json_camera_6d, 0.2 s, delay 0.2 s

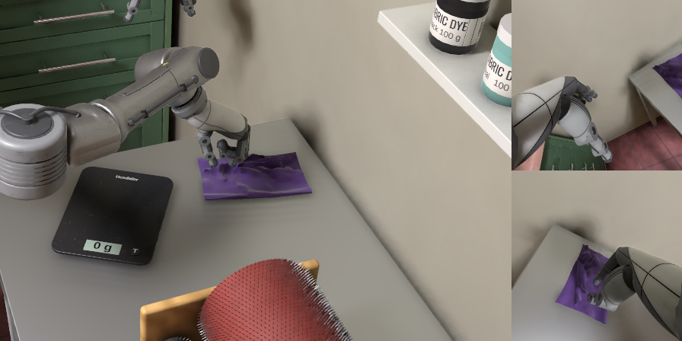R -59 -19 1545, -6 75 66, 99 -1 10, 9, tips 16 33 134, 17 68 135, 7 47 80, -11 43 71. L -184 -303 1610, -9 75 65, -89 24 -40, 104, tips 9 10 133, 25 -112 135, 6 -113 135, -11 -113 131. Camera 1047, 9 -75 -65
{"right": {"position": [-0.059, -0.019, 1.545], "rotation": [-0.081, -0.660, 0.747, 0.995, -0.006, 0.102], "gripper": 0.009, "thumb": [0.016, 0.033, 0.134], "index": [0.017, 0.068, 0.135], "middle": [0.007, 0.047, 0.080], "ring": [-0.011, 0.043, 0.071]}, "left": {"position": [-0.184, -0.303, 1.610], "rotation": [0.451, 0.618, -0.643, -0.887, 0.235, -0.396], "gripper": 0.104, "thumb": [0.009, 0.010, 0.133], "index": [0.025, -0.112, 0.135], "middle": [0.006, -0.113, 0.135], "ring": [-0.011, -0.113, 0.131]}}

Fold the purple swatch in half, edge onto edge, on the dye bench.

{"right": {"position": [-0.060, -0.004, 1.555], "rotation": [-0.080, -0.660, 0.747, 0.995, -0.006, 0.102], "gripper": 0.009, "thumb": [0.016, 0.032, 0.134], "index": [0.016, 0.068, 0.135], "middle": [0.006, 0.047, 0.080], "ring": [-0.010, 0.043, 0.071]}, "left": {"position": [-0.184, -0.303, 1.609], "rotation": [0.451, 0.618, -0.644, -0.888, 0.236, -0.395], "gripper": 0.104, "thumb": [0.009, 0.010, 0.133], "index": [0.025, -0.112, 0.135], "middle": [0.006, -0.113, 0.135], "ring": [-0.011, -0.113, 0.131]}}
